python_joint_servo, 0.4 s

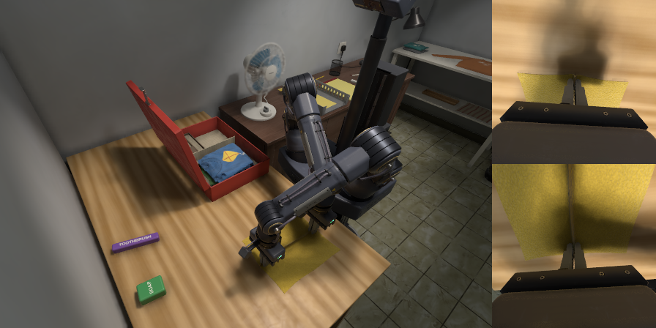R joints -49 60 7 84 -22 54 70, 348 182 14, 0 0 -100, -2 -100 0, 2. L joints -5 48 0 78 -24 58 17, 564 174 14, 0 1 -100, -3 -100 -1, 2. Torso joints 421. Base. Camera 888 473 802, -47 -59 -66, -79 61 2
right.servo_j([-0.847, 1.040, 0.115, 1.475, -0.382, 0.950, 1.215])
right.gripper.move(0.002)
left.servo_j([-0.091, 0.842, 0.002, 1.356, -0.421, 1.018, 0.304])
left.gripper.move(0.002)
torso.move(0.421)
base.move(0.000, 0.000, 0.000)

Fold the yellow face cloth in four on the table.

right.servo_j([-0.846, 1.008, 0.127, 1.472, -0.374, 0.980, 1.202])
right.gripper.move(0.004)
left.servo_j([-0.068, 0.814, 0.055, 1.347, -0.451, 1.067, 0.319])
left.gripper.move(0.000)
torso.move(0.420)
